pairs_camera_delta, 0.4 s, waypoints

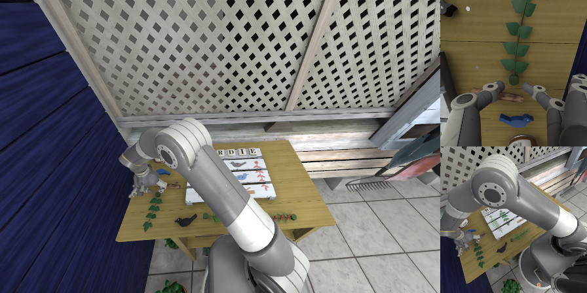R -359 243 809, 0 70 71, -100 3 -2, 36, tips 0 -31 176, 30 118 163, 0 28 178, -30 120 161. Base. Camera 811, 0 -70 -71

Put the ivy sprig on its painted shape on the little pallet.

position x=-1 y=+10 z=+13 rotation rx=+0.0 ry=-0.3 rz=-0.4 grip=+1 thumb thumb_x=+0 thumb_y=+0 thumb_z=+0 index index_x=+0 index_y=+7 index_z=-7 middle middle_x=+0 middle_y=+0 middle_z=+0 ring ring_x=+0 ring_y=+2 ring_z=-3 | base forward=+0 left=+0 turn_left=+0.0
